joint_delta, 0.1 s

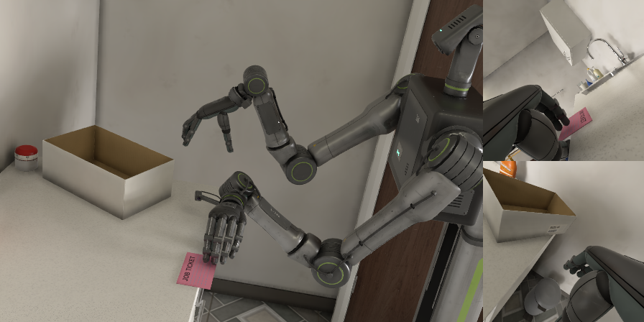R joints 51 -6 104 -10 -116 11, 703 -90 92, 0 0 -100, 100 0 0, 114, tips 18 -13 147, 25 124 148, 5 125 149, -15 125 145, -33 123 122. L joints 29 -6 96 -91 -99 58, 618 386 7, 4 71 -71, -3 -71 -71, 26, tips 17 -34 148, 25 -78 149, 5 -78 150, -15 -78 145, -33 -81 130. Torso joints 688. Camera 545 1534 783, 3 -91 -41, -99 -9 14

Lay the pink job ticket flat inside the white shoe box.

L499504502504500500494t500496500i500503500m500504500r500504500l500504500
